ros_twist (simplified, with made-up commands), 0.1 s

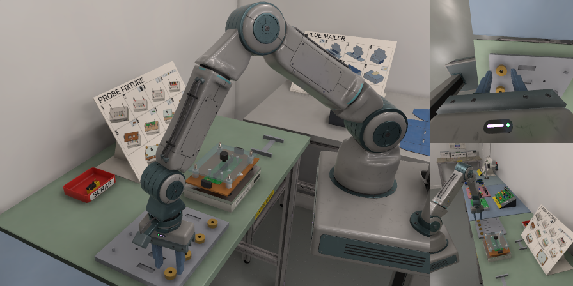R 470 320 53, 0 0 -100, 100 -10 0, 42. Base. Camera 204 920 725, 23 -84 -48, -96 -26 0

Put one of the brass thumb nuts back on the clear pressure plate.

twist: {linear: {x: 0.001, y: 0.001, z: -0.036}, angular: {x: 0.04, y: 0.01, z: 0.00}}
gripper: {position: 0.042}
cmd_vel: {linear: {x: 0.000, y: 0.000}, angular: {z: 0.00}}
